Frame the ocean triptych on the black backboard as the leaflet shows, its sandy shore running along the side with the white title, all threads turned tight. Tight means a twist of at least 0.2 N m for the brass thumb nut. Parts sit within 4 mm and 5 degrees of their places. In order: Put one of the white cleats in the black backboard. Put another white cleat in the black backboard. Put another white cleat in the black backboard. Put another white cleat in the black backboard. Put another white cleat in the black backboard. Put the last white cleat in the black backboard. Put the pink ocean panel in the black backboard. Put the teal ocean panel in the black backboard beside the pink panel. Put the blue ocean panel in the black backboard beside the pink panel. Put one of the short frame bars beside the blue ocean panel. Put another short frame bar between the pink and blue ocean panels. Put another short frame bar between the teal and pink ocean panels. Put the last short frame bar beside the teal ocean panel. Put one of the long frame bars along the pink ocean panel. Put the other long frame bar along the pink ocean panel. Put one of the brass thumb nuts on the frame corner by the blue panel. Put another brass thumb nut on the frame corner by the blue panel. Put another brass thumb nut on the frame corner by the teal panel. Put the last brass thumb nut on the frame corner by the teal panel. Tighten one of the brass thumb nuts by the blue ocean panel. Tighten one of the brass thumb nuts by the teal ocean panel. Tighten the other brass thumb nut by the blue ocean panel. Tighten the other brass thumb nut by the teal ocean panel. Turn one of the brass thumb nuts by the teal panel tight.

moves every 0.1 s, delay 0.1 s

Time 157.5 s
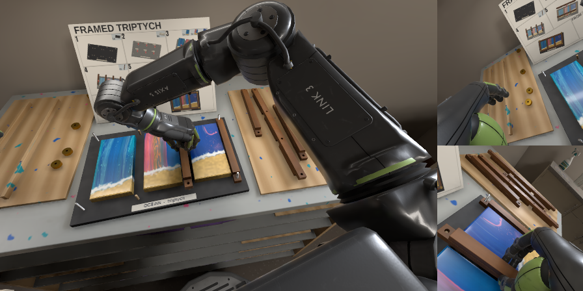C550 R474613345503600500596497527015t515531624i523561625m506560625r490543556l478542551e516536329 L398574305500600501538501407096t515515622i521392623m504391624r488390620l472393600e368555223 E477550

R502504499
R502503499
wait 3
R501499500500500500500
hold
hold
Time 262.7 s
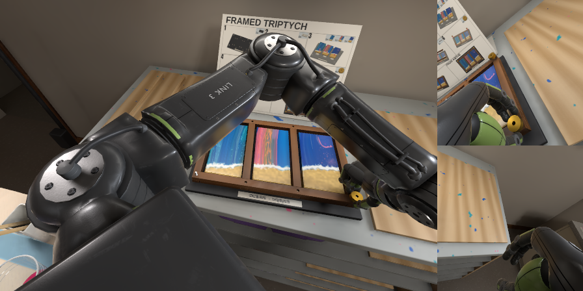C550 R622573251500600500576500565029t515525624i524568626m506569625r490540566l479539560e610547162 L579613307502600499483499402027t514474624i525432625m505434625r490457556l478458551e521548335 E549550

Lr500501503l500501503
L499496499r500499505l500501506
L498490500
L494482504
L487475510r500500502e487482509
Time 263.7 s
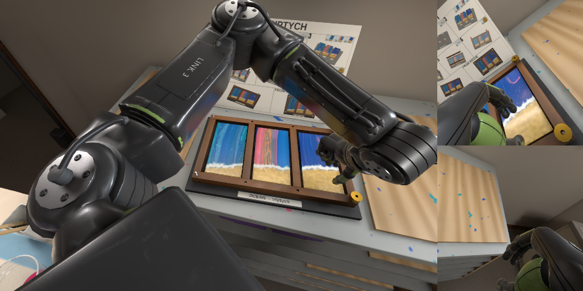C550 R622573251500600500576500565029t515525624i524568626m506569625r490540566l479539560e610547162 L564603320503600499483499402034t515478624i524428625m506429625r490459566l478461559e503538347 E549550

L453498542500501499500e432503521
L452499542e428506515
L452499543500500499500e426509507
L452500543500500499500e424513500
L452500543500501499500e424515492
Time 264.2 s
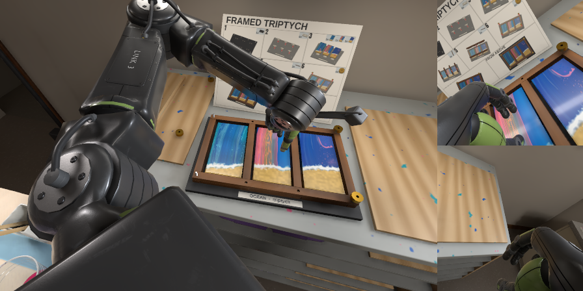C550 R622573251500600500576500565029t515525624i524568626m506569625r490540566l479539560e610547162 L539603344505600498481499402034t515478624i524428625m506429625r490460566l478461559e465540356 E549550

L452499543500501499500t500501500m500499500e427516484
L452499543500500499500
L452499543500500499500
L452499543500500499500
L453499543500501499500
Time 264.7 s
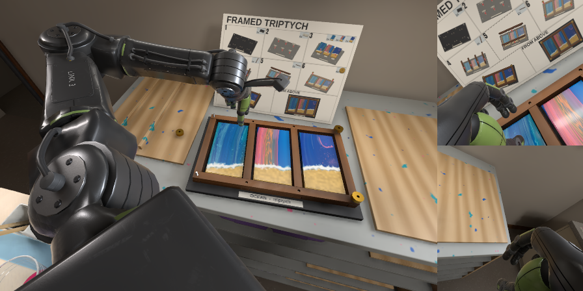C550 R623573251500600500576500565029t515525624i524568626m506569625r490540566l479539560e610547162 L513603367508600497480499402035t515478624i524428625m506428625r490460566l478461559e428550347 E549550

L453499542500501499500
L453499542
L453499542501500499500
L458499546500501498500i500499500e489510487
L465499551500501498500
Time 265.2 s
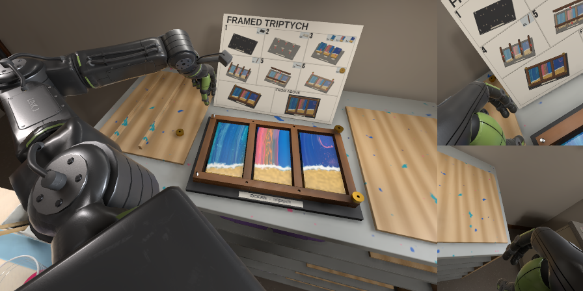C550 R623573251500600500576500565029t515525624i524568626m506569625r490540566l479539560e610547162 L488603391510599497479499402035t515478624i524428625m506428625r490460566l478461559e410558333 E549550

L480498556500501497500
L499499559500502497500
L513499560500502497500
L520499558500502497500
L522500553500502496500
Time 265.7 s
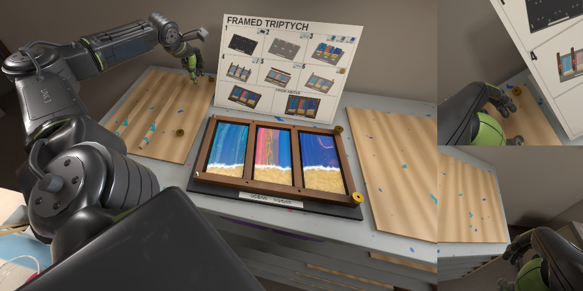C550 R623573251500600500576500565029t515525624i524568626m506569625r490540566l479539560e611547162 L480604422516599495476498403036t515478624i524427625m506428625r490460566l478461559e419554341 E549550

L521504546500502497500
L516510533501501498500
L510517517
L504516505
L502508500
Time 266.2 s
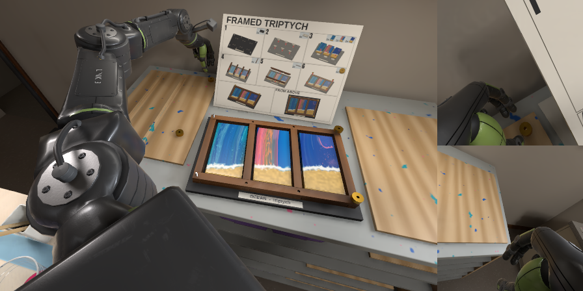C550 R622573250500600500576500565029t515525624i524568626m506569625r490540566l479539560e610547161 L488608443520598494473499404036t515478624i524427625m506428625r490460566l478461559e443551353 E549550

hold
L501499498500500500500
hold
hold
hold
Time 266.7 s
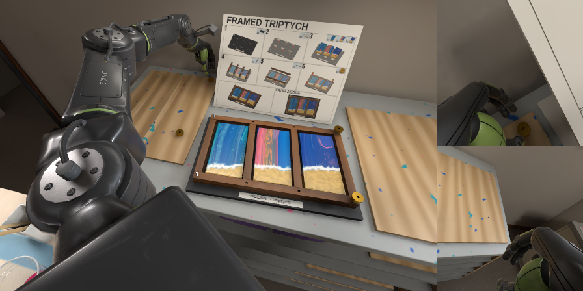C550 R623573250500600500576500565029t515525624i524568626m506569625r490540566l479539560e610547162 L489611444520598494473500404036t515478624i524427625m506428625r490460566l478461559e444552354 E549550

hold
L501498497
hold
L501498498
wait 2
L501508499
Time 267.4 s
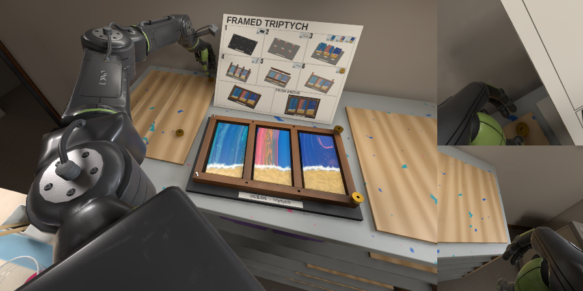C550 R623573251500600500576500565029t515525624i524568626m506569625r490540566l479539560e610547162 L489611443520598494473500404036t515478624i524427625m506428625r490460566l478461559e444552354 E549550

L502517499
L503517499
L502513499
L501510499
L500507499
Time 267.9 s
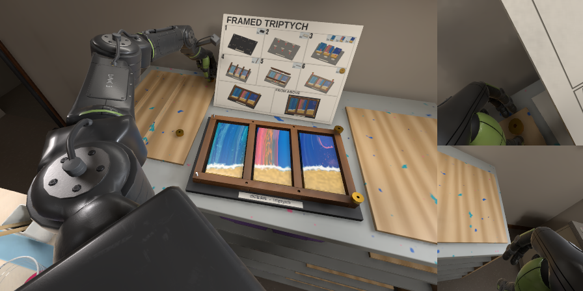C550 R623573251500600500576500565029t515525624i524568626m506569625r490540566l479539560e610547161 L490619443520598494473499404036t515478624i524427625m506428625r490460566l478461559e446555354 E549550

L500503498
L499500498
hold
Lt500495500i500505500m500505500
Lt500489500i500511500m500511500
Lt500489500i500511500
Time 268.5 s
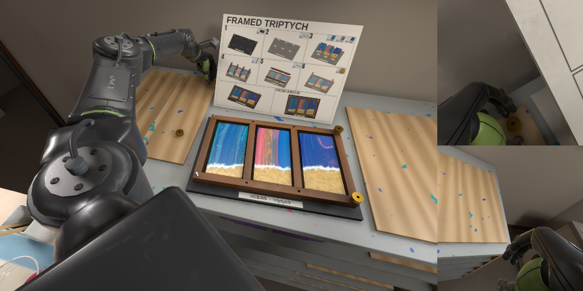C550 R623573251500600500576500565029t515525624i524568626m506569625r490540566l479539560e610547162 L490620443520598494473500404034t515478624i524428625m506429625r490460566l478461559e446556354 E549550

Lt500497500i500501500m500501500
Lt501494498i499501499m500501499r500500498l501499498
L500499499t501489496i499503498m500504498r500500497
Ll501499497
Li499506499m500506498r500500497
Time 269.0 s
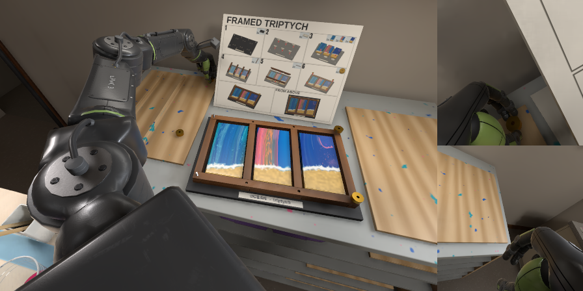C550 R623573251500600500576500565029t515525624i524568626m506569625r490540566l479539560e610547162 L490621443520598494473500404019t516469624i523435625m506435625r490460564l479461558e446556354 E549550

Lt500491498r500500497l500500498
Ll500500498
Lr500500497l500500498
hold
Lr500499497l500499498
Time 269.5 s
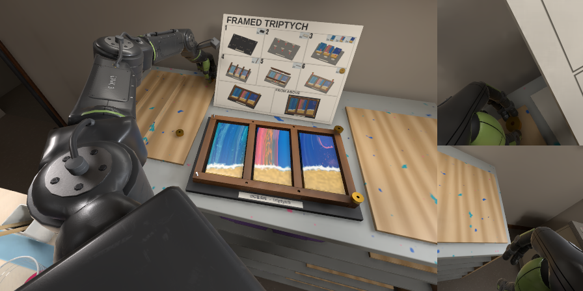C550 R623573251500600500576500565029t515525624i524568626m506569625r490540566l479539560e610547162 L490621444520598494473500404019t515469624i523436625m506436624r490460560l479460554e446556354 E549550

L500495498
Re500500501 L499481496e493489498
L496467491500501500500r499499498l500499498e483484494
L490465475500503500500e464485487
L483471460500504500500
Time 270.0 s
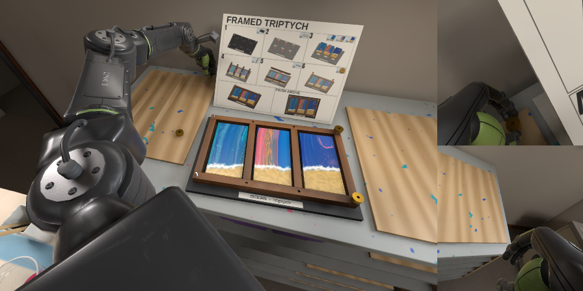C550 R622573250500600500576500565029t515525624i524568626m506569625r490540566l479539560e610547161 L489613442520598494473500404019t515469624i523436625m506436624r490459557l478459552e442552353 E549550

L480483450500504499500i500504498r500498499
L480494444500504499500
L489500441499505500500
L500500440499506500500
L510500440499505500500
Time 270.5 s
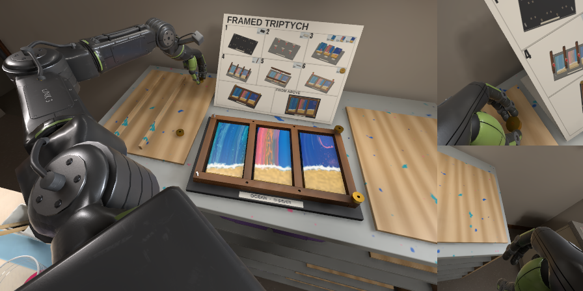C550 R623572251500600500576500565029t515525624i524568626m506569625r490540566l479539560e611547162 L481606416520598493466500406019t515469624i524437624m506436624r490457556l478458551e415556338 E549550

L517500442499504500500
L518500449499504500500e489508486
L516500457499504500500e493508490
L513500467499503500500
L509500476
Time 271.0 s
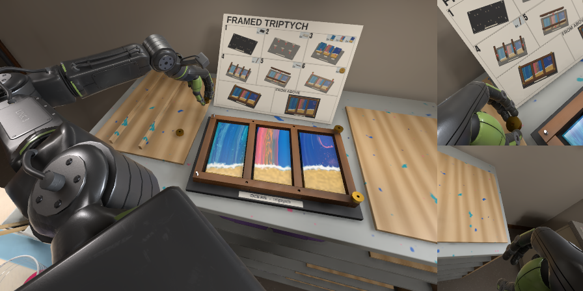C550 R623573251500600500576500565029t515525624i524568626m506569625r490540566l479539560e610547162 L488606388520598491458500409018t515469624i524437624m506436624r490457556l478458551e405561327 E549550

L505500487500502500500
L502499495
hold
L500499499499500500500
hold
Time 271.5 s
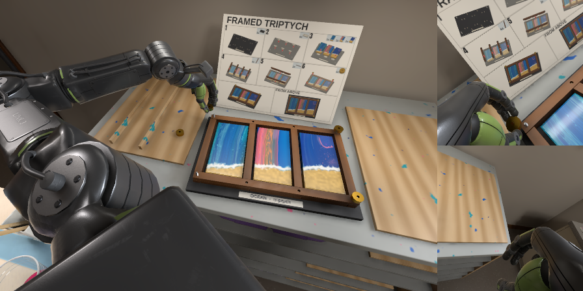C550 R623573251500600500576500565029t515525624i524568626m506569625r490540566l479539560e610547162 L491607381519598491456500410018t515469624i524437624m506436624r490457556l478458551e404562326 E549550

hold
L502500499
L504501498501500501500
L505501497
L505502497
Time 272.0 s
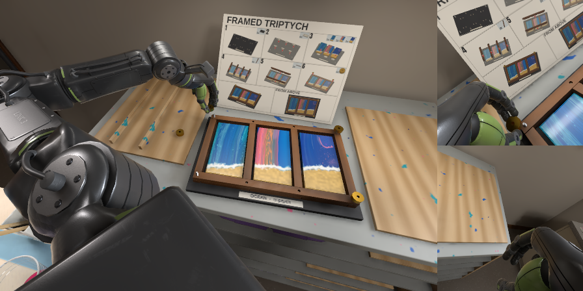C550 R623573251500600500576500565029t515525624i524568626m506569625r490540566l479539560e611547162 L492607381519598490456500410018t515469624i524437624m506436624r490457556l478458551e405561327 E549550

L505502497
L505502497
L504501497500500501500
L503501498t500489497i499504500m499506498
L502501499
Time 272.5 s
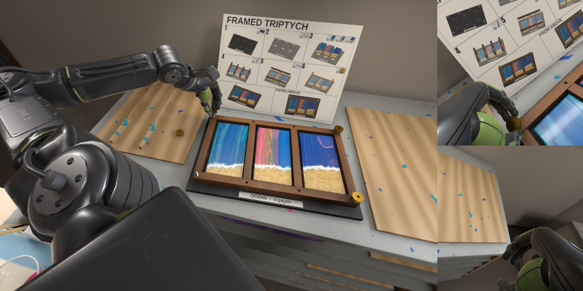C550 R623573251500600500576500565029t515525624i524568626m506569625r490540566l479539560e610547162 L494609380518598491456499410018t515469624i524437624m506436624r490457556l478458551e406560328 E549550

L500502500
L500502501
L500501501
L500501500
L500501500
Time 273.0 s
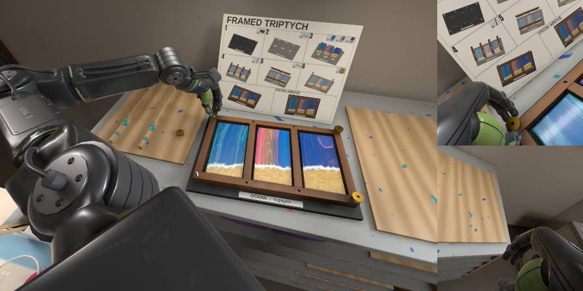C550 R623573251500600500576500565029t515525624i524568626m506569625r490540566l479539560e610547162 L495610380518598491456499410018t515469624i524436625m505436625r490457556l478458551e406560329 E549550

L500501501
L500501501
L500502500
L500502501
L500502501
